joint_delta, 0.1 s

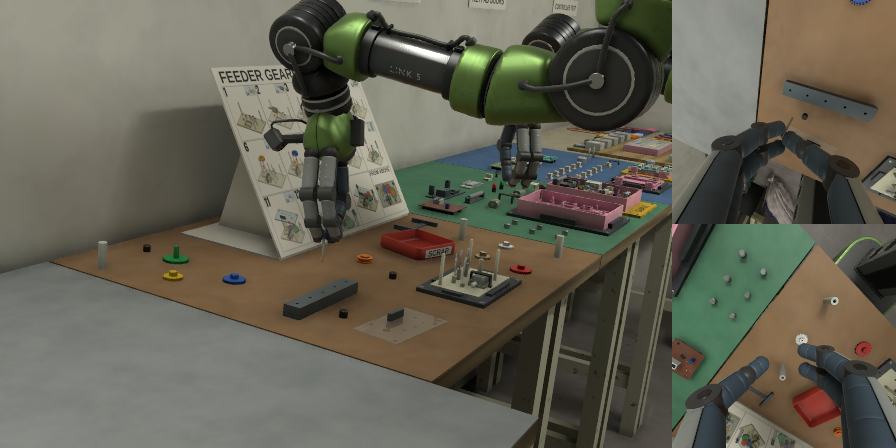R joints 3 -16 115 -27 -69 -135, 404 -287 118, -1 0 -100, -71 71 0, 31, tips 0 -25 146, 12 23 147, -12 23 146. L joints 5 4 94 24 -106 103, 446 245 111, -23 26 -94, 11 -95 -29, 0, tips 0 7 145, 12 -7 146, -12 -5 146. Torso joints 739. Base. Camera -87 1169 391, 48 -84 -25, -86 -51 9

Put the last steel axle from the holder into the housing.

R500500500500500500501t500500500i500500500m500500500 L426473577507450497500t500499500i500502499m500500500 B500500500
